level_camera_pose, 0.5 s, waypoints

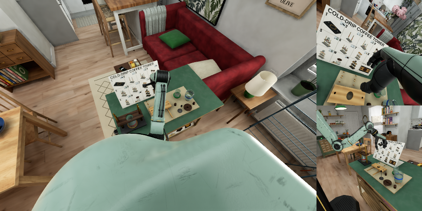R -25 705 564, 1 100 -1, -21 1 98, 66, tips 20 13 149, 30 98 150, 8 99 150, -13 48 80. Camera 953, 0 86 50, 100 0 0
R494676391501600499479501598066t500500500i500500500m500500500r500500500

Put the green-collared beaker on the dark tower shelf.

R534698408500600500487500599066m499500500
